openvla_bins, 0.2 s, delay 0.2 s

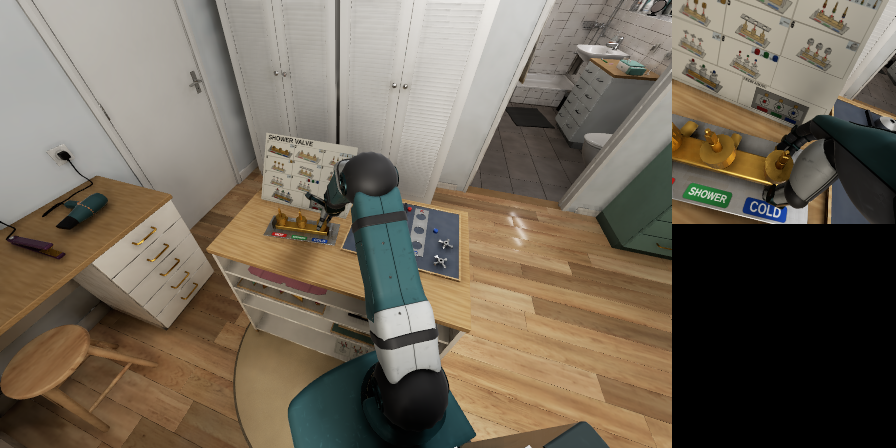R -55 -3 1010, -43 68 59, 40 -45 80, 51, tips 12 14 124, 24 79 126, 7 81 125. Base. Head -21 46. Camera 774, -1 -70 -71

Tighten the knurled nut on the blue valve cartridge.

128 127 128 124 114 89 134 128 128 128 128 128 128 128 128 128 128 128 128 128 128
